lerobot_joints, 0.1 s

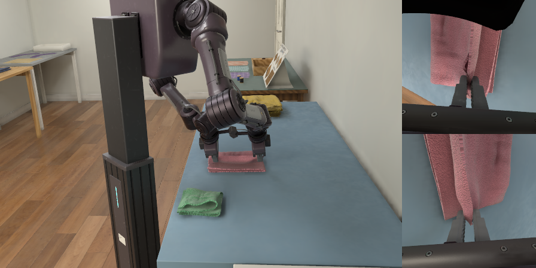R joints -28 38 -13 111 -26 -34 -73, 355 -196 833, 43 28 -86, 59 63 50, 12. L joints 25 0 -109 85 20 -102 39, 227 -79 833, 43 28 -86, -59 -63 -50, 7. Torso joints 870. Base. Camera -741 -1166 1446, 60 73 -33, 76 -65 -4
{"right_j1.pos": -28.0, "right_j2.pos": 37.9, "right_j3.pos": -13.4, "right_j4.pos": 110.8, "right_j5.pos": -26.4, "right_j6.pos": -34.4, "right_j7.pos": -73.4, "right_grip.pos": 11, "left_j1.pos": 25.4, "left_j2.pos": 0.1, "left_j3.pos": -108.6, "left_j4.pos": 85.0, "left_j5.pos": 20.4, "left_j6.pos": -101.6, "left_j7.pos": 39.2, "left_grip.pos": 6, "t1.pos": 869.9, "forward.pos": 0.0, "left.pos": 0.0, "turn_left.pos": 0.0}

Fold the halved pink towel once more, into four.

{"right_j1.pos": -29.5, "right_j2.pos": 38.2, "right_j3.pos": -13.3, "right_j4.pos": 108.6, "right_j5.pos": -24.0, "right_j6.pos": -28.9, "right_j7.pos": -75.8, "right_grip.pos": 6, "left_j1.pos": 25.2, "left_j2.pos": -2.5, "left_j3.pos": -110.7, "left_j4.pos": 80.9, "left_j5.pos": 20.2, "left_j6.pos": -102.0, "left_j7.pos": 40.7, "left_grip.pos": 7, "t1.pos": 869.9, "forward.pos": -0.1, "left.pos": -0.1, "turn_left.pos": 0.0}
